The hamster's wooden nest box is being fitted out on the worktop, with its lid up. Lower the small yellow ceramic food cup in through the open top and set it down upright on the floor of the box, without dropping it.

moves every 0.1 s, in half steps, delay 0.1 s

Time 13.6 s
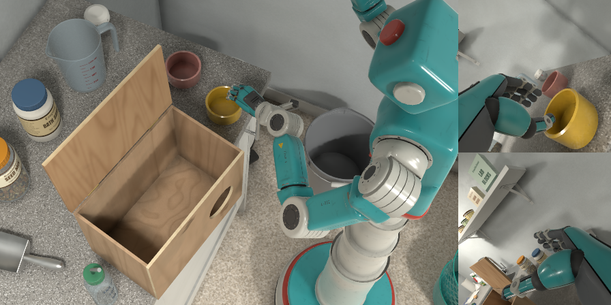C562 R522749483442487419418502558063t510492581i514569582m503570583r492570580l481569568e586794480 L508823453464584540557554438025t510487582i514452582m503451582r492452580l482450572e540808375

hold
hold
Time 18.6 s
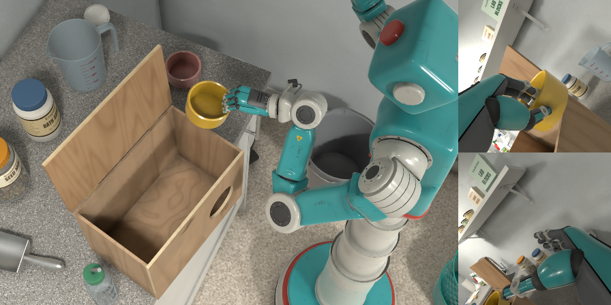C562 R522749483442487419418502558063t510492581i514569582m503570583r492570580l481569568e586794480 L499776418437576512575564486002t512477582i516463582m503466582r492467580l482460572e531801376

L450478419499460496500
L450486421499460496500m500502499l501501500
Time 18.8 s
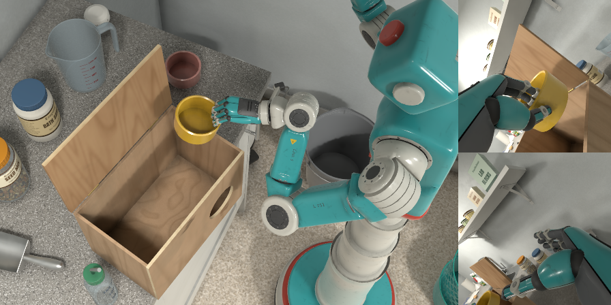C562 R522749483442487419418502558063t510492581i514569582m503570583r492570580l481569568e586794480 L493774410437578502578563497003t512477582i516463582m503466582r492467580l482460572e529799374

L449488425501462494500
L449490427501462494500e483480478
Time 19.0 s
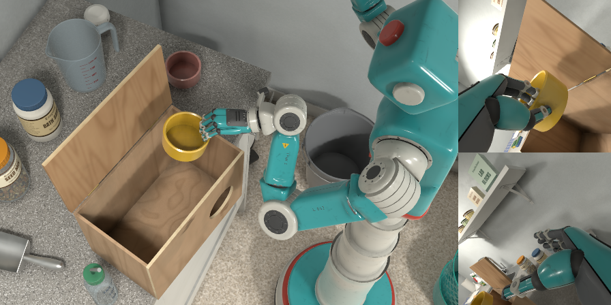C562 R522749483442487419418502558063t510492581i514569582m503570583r492570580l481569568e586794480 L487773401439579494579561508003t512477582i516463582m503466582r492467580l483460572e528797372

L450492431501462494500e486482486
L452494435503460494500e493490505
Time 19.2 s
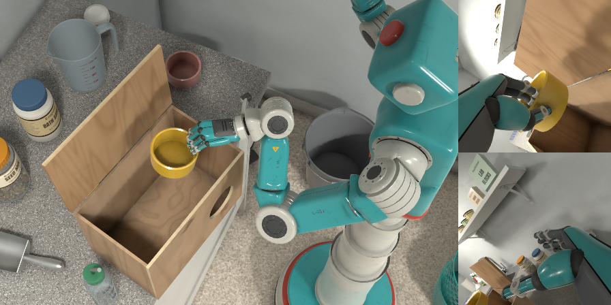C562 R522749482442487419418502558063t510492581i514569582m503570583r492570580l481569568e586795480 L482772394443581486578559519003t512477582i516463582m503466582r492467580l483460572e526795370

L455494440503462492500e495494524
L459496446503464490500e494490531
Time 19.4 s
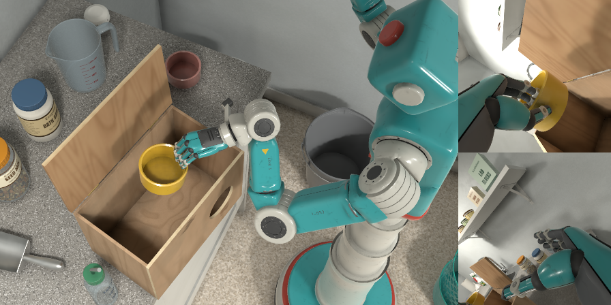C562 R522749482442487419418502558063t510492581i514569582m503570583r492570580l481569568e586795480 L477772387448583479576556531003t512477582i516463582m503466582r492467580l483460572e526795372

L462500453506464487500e493484537
L463500459508466485500e489476539
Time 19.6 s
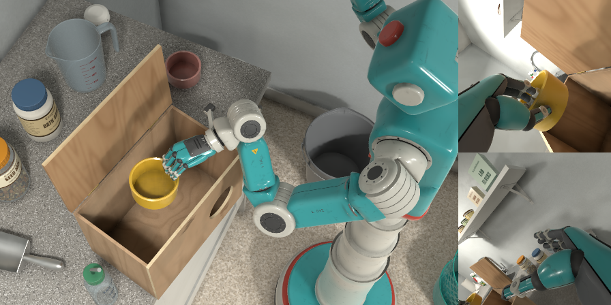C562 R522749482442487419418502558063t510492581i514569582m503570583r492570580l481569568e586794480 L473772382455585474574552542003t512477582i516463582m503466582r492467580l483460572e525793375

L468502466512468481500
L471504472515470480500
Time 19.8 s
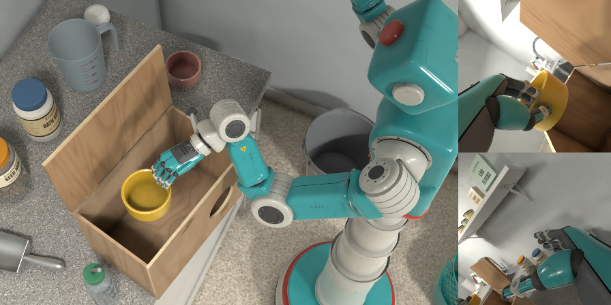C562 R522749482442487419418502558063t510492581i514569582m503570583r492570580l481569568e586795480 L469772379464589473572545553003t512477582i516463582m503466582r492467580l483460572e523790379

L477506477517472480500t498480490m500502499r501505497l500501500
L480508481519474480500
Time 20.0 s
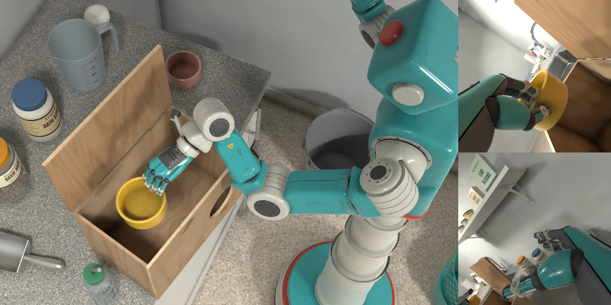C562 R522749482442487419418502558063t510492581i514569582m503570583r492570580l481569568e586795481 L466773376474593476569536563002t512477582i516463582m503466582r492467580l483460572e521786380

L484508486521476479500
L487510490525478479500r500504498
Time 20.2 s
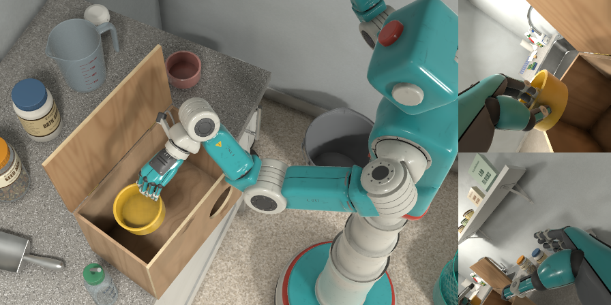C562 R522749482442487419418502558063t510492581i514569582m503570583r492570580l481569568e586795480 L464774375483597481565525571002t512477582i516463582m503466582r493467580l483459572e520781381

L491510495527480479500
L492512497527482479500
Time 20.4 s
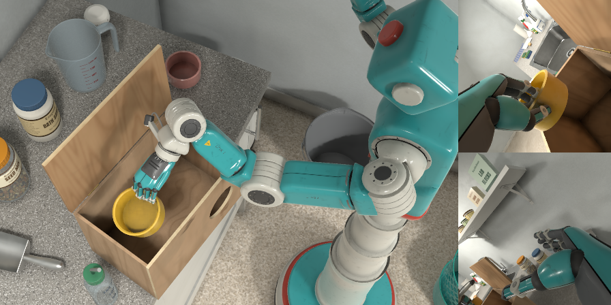C562 R522749482442487419418502558063t510492581i514569582m503570583r492570580l481569568e586795480 L463776375492599490561513578002t512477582i516463582m503466582r492467580l483459572e518776382

L496508499520488484500
L500504500511494493500
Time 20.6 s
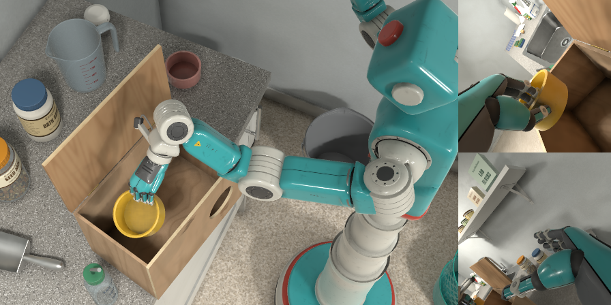C562 R522749482442487419418502558063t510492581i514569582m503570583r492570580l481569568e586795480 L462777375499600498558502582002t512477582i516463582m503466582r492467580l482459572e517772382

L504500499
hold
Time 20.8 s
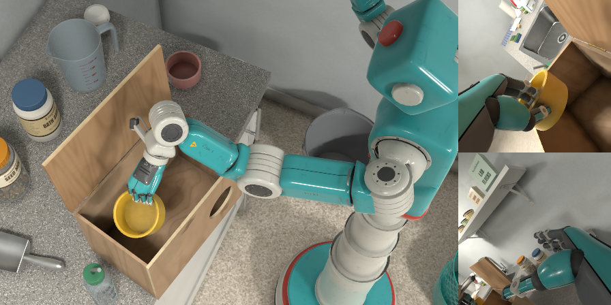C562 R522749482442487419418502558063t510492581i514569582m503570583r492570580l481569568e586795480 L462777375500600499557501582002t512477582i516463582m503466582r492467580l482459572e517771382

hold
Lt497481491i497511495m500501500r501505497l500502499
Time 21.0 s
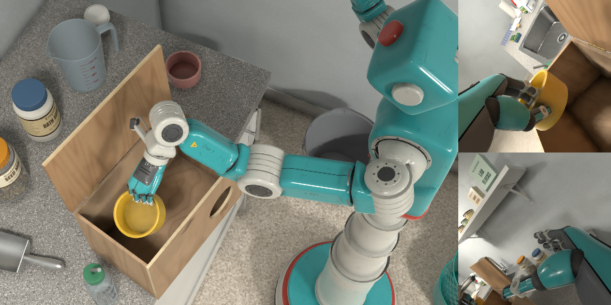C562 R522749482442487419418502558063t510492581i514569582m503570583r492570580l481569568e586795480 L462777375500600499557501582002t512477582i516463582m503466582r492467580l482459572e517771382

hold
hold
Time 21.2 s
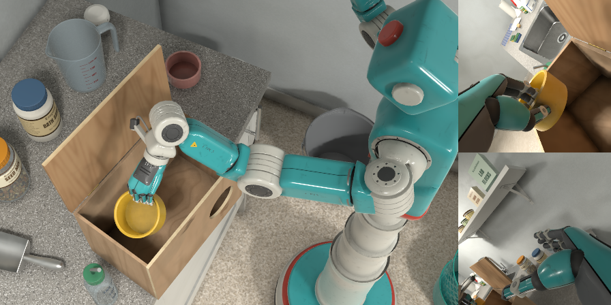C562 R522749482442487419418502558063t510492581i514569582m503570583r492570580l481569568e586795480 L462777375500600499557501582002t511476581i512462582m503466583r492467580l482460572e517771382

L506500497m500502498l501500500
hold
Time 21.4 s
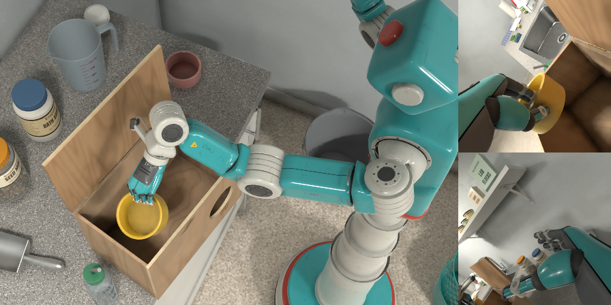C562 R522749482442487419418502558063t510492581i514569582m503570583r492570580l481569568e586795480 L462777375500600499557501582002t510476581i511462582m503466582r492468580l482461571e517772382

Lm500502499r500503498l500499500
hold
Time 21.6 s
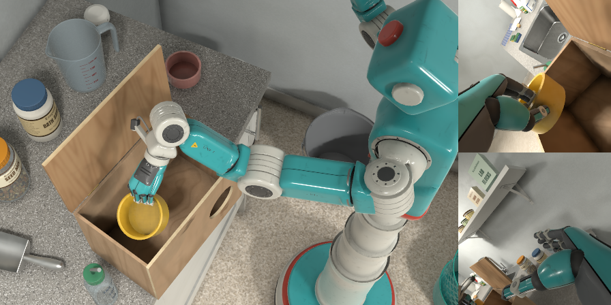C562 R522749482442487419418502558063t510492581i514569582m503570583r492570580l481569568e586795480 L462778375500600499557501582002t510476581i511462582m503466582r492467580l483460572e517772382

hold
hold
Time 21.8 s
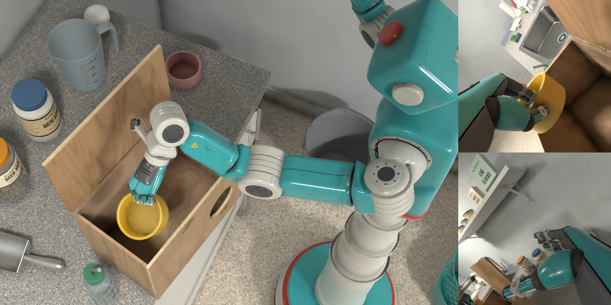C562 R522749482442487419418502558063t510492581i514569582m503570583r492570580l481569568e586795480 L462778375500600499557501582002t510476581i511462582m503466582r491467580l482460572e517772382

Le503490523
Lt499483492i502512495e509486541
